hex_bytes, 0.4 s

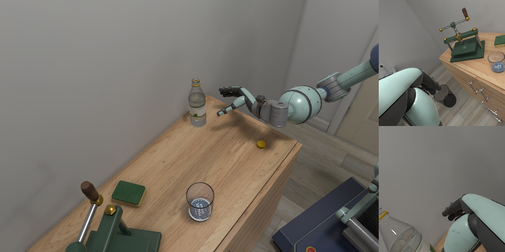R 66 679 704, -91 38 14, 15 -2 99, 96, tips 15 -12 123, 21 106 124, 4 107 126, -13 107 122. L 337 435 245, 0 100 0, 85 0 52, 96, tips 15 12 123, 21 -106 124, 4 -106 125, -13 -107 122. Camera 793, -6 75 66, 100 7 0

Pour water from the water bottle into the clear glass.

7D47F483680080080000080080D8008007D48008007E68008007E7800800800800800800800000800800800800800800800800800800800800
